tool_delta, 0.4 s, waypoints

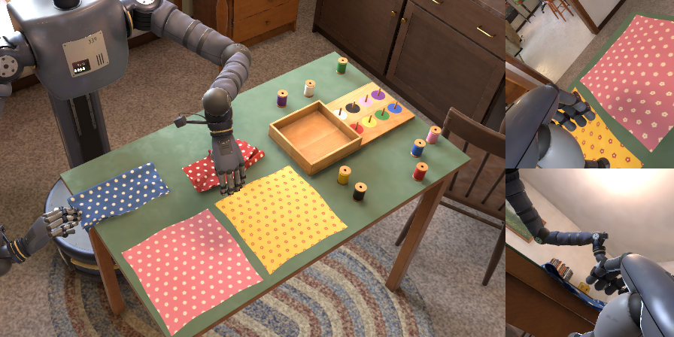R -451 1325 937, 81 34 47, 30 -94 17, 65, tips 15 7 124, 21 87 125, 4 87 125, -13 88 122, -28 89 109. L -32 1178 978, 0 100 0, -31 -1 95, 50, tips 15 -14 124, 21 -79 126, 4 -79 126, -13 -80 121, -27 -81 110. Base. Camera 1310, 3 75 66, 100 -4 0

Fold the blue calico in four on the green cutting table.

R501516536500500500501t500500500i500500500m500500500r500500500l500500500 L500500500500500500499t500499500i500501500m500500500r500500500l500500500 B500500500
